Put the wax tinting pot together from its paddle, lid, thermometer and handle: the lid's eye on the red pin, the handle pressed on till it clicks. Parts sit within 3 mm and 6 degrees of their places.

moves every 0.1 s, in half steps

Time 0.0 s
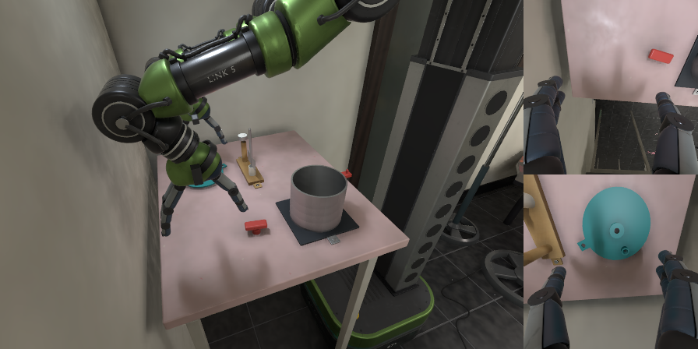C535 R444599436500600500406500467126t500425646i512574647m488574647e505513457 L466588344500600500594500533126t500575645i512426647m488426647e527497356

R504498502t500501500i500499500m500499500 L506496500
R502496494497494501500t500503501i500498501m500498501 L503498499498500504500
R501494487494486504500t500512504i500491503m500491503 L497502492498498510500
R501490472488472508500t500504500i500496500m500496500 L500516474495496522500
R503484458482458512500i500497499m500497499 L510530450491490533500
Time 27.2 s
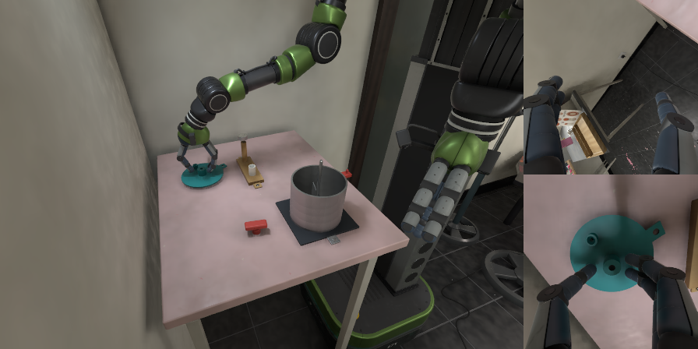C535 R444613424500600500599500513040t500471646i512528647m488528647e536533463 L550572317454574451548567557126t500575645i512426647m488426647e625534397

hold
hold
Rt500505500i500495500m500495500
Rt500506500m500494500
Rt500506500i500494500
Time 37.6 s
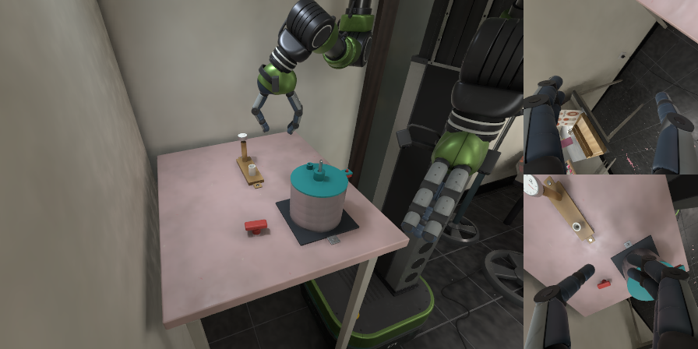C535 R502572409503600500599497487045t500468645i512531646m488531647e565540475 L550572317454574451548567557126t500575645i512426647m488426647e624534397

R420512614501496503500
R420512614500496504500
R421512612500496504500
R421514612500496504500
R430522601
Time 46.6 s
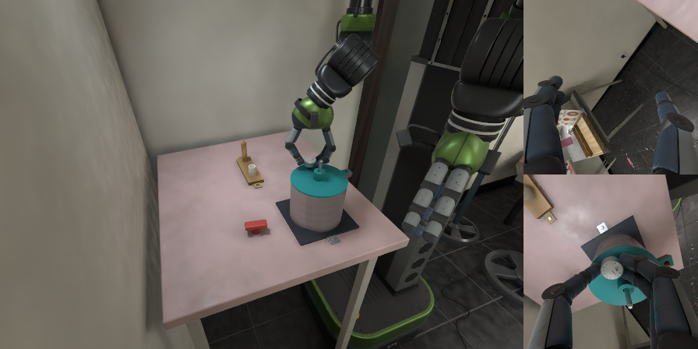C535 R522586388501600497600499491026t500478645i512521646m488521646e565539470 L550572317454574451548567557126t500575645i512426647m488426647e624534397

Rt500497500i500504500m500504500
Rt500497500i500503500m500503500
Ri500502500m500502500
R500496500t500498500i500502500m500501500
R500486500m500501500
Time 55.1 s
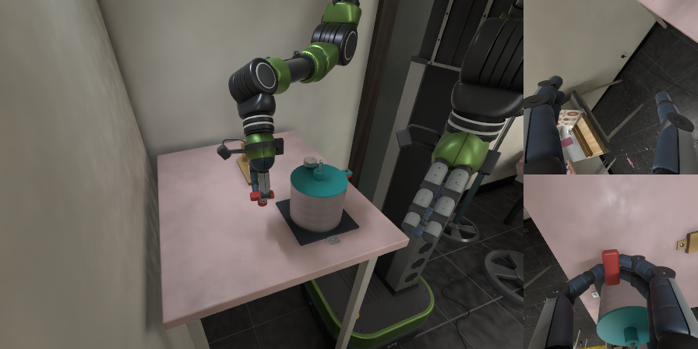C535 R494592366500600502485498599015t500485643i512517646m488517646e544532450 L550572317454574451548567557126t500575645i512426647m488426647e625534397

R591400532506504500500
R602412536506504500500i500473487
R610420537506504500500
R612426538507502499500
R610430537505502498500
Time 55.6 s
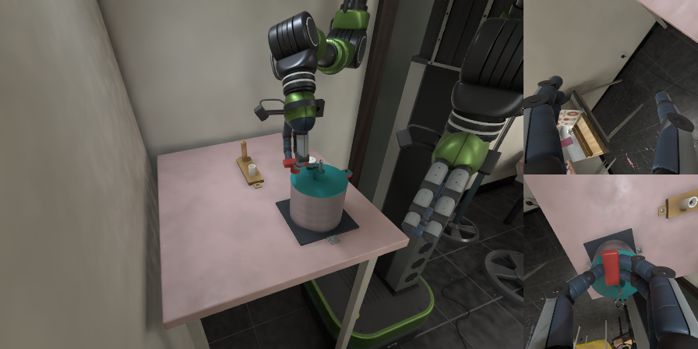C535 R514575372499600505487495599015t500485643i512517646m488517646e555537458 L550572317454574451548567557126t500575645i512426647m488426647e625534397

R598440535505502498500
R581454530
R556478521t500527486
R536498513
R518506508
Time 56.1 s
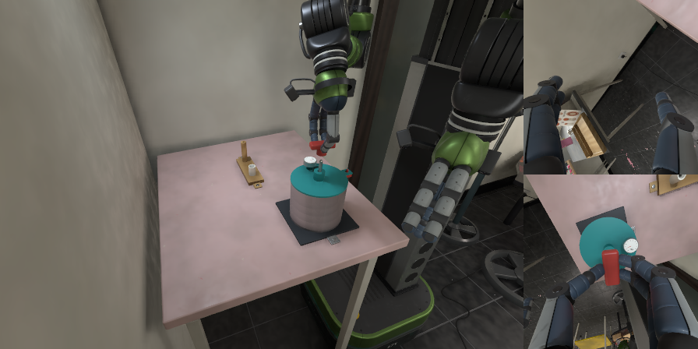C535 R527569377500600507488493599015t500485643i512517646m488517646e560538464 L550572317454574451548567557126t500575645i512426647m488426647e624534397

R509506504
hold
hold
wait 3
R499506502
R497514501
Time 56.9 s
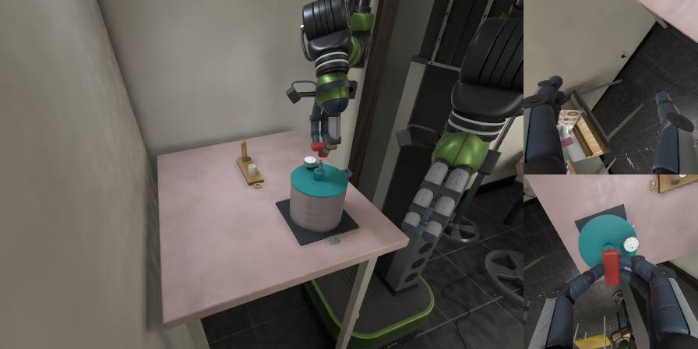C535 R527570377500600507487493599015t500485643i512517646m488517646e561538465 L550572317454574451548567557126t500575645i512426647m488426647e624534397

R497522501
R499528502
R501530503
R501530503
R501530503t500527487i500473486m500472486
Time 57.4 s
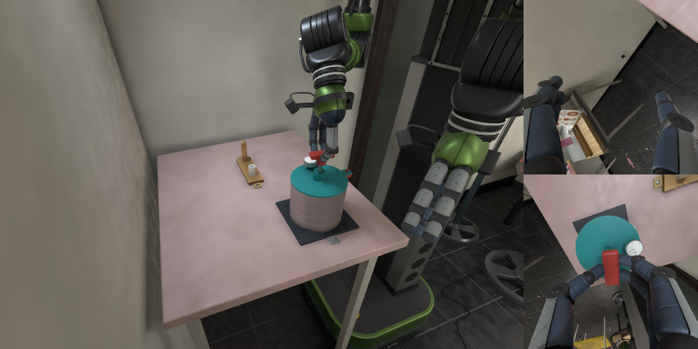C535 R527576377500600507487493599015t500485643i512517646m488517646e561539466 L550572317454574451548567557126t500575645i512426647m488426647e624534397

R501530503
R501530503
R503532503
R502532505t500529483i500475489m500474488
R502530505
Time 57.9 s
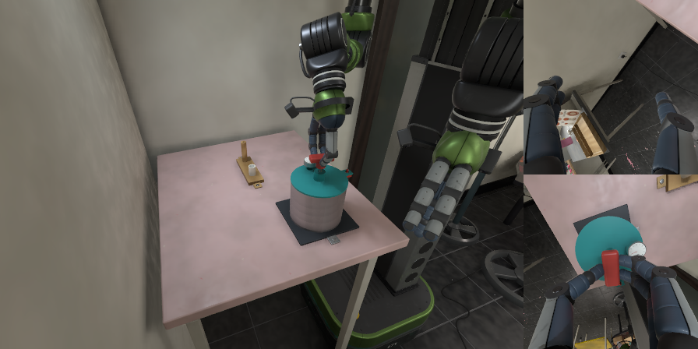C535 R527578377499600506488494599015t500485643i512517645m488517646e561539466 L551572318454574451548567557126t500575645i512426647m488426647e624534397

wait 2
R502520505
R502510505
R502502505
R500496504t500522490i500481493m500480493
R500496504t500508497i500493498m500493498
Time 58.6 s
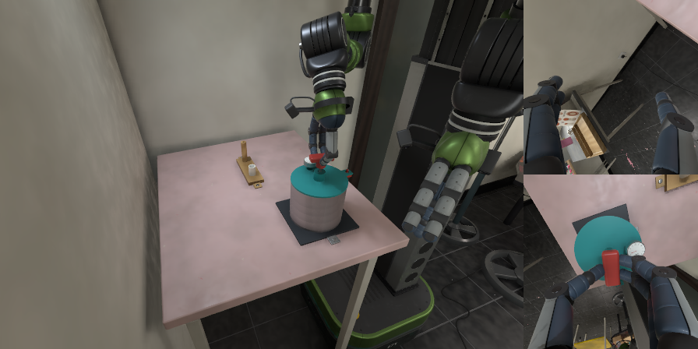C535 R527577377500600507487493599015t500485643i512517646m488517646e561539466 L550572317454574451548567557126t500575645i512426647m488426647e624534397

Rt500499500i500501500m500501500
Rt500498500i500502500m500502500
R503498503
hold
R502496501t500498499i500502499m500502499
R502486501t500497499
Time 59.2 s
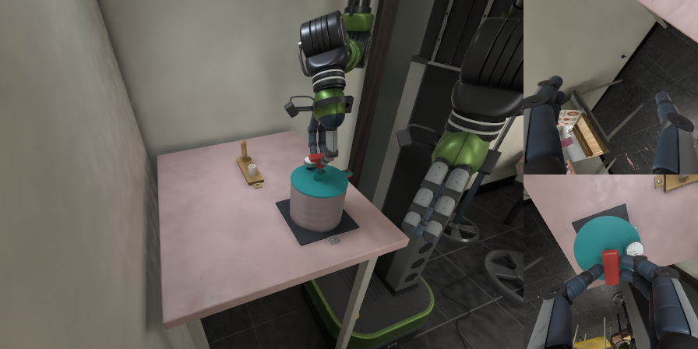C535 R527577377500600507487493599021t500481643i512520646m488520646e561539466 L550572317454574451548567557126t500575645i512426647m488426647e624534397

R502472501t500497500i500504500m500504500
R503444503t500491502i500509501m500510501
R504420506i500507501m500507501
R506400516t500490502i500509501m500509501
R510398524t500493501m500506500
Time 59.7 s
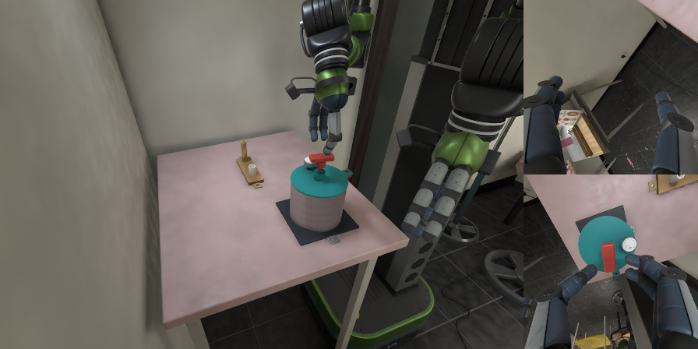C535 R527566378500600507487493599040t500471644i512529646m488529647e560538464 L550572317454574451548567557126t500575645i512426647m488426647e624534397

R512416529t500495501
R511440526
R509466519
R506482511
hold
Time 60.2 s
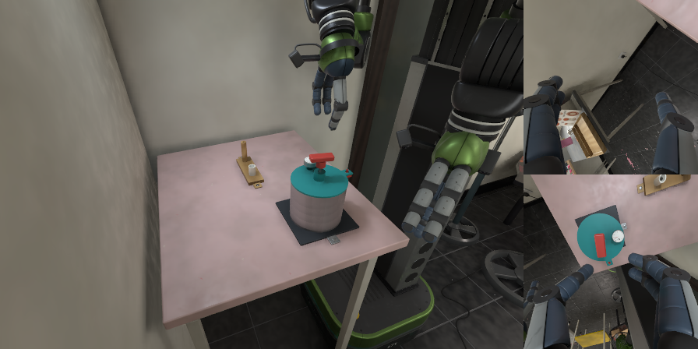C535 R528555382500600507488493599049t500466645i512533647m488533646e560538464 L550572317454574451548567557126t500575645i512426647m488426647e624534397

hold
hold
hold
hold
hold
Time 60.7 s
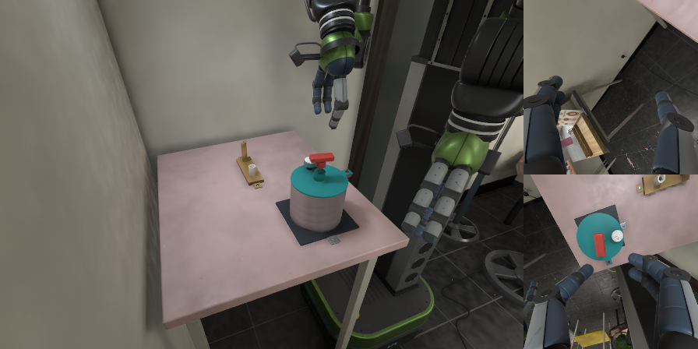C535 R529554382500600507487493599049t500466645i512533647m488533646e560538463 L550572317454574451548567557126t500575645i512426647m488426647e624534397

hold
hold
hold
hold
hold
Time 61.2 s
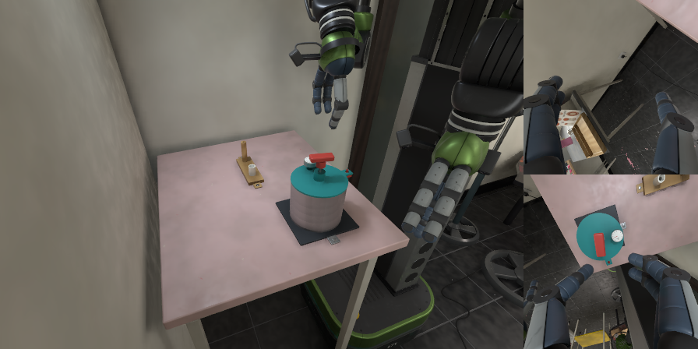C535 R529554382500600507487493599049t500466645i512533647m488533646e560538463 L550572317454574451548567557126t500575645i512426647m488426647e624534397

done
